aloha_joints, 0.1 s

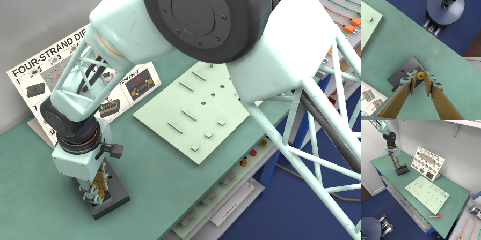R joints -12 43 104 0 32 -16, 785 165 106, 1 0 -100, -47 88 0, 27. Torso joints 148. Camera 294 377 1041, 42 -44 -79, -72 -69 0
[-0.215, 0.758, 1.817, 0.002, 0.559, -0.274, 0.15, 0.148]

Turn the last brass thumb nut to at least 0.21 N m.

[-0.215, 0.756, 1.817, 0.002, 0.563, 0.101, 0.00, 0.148]
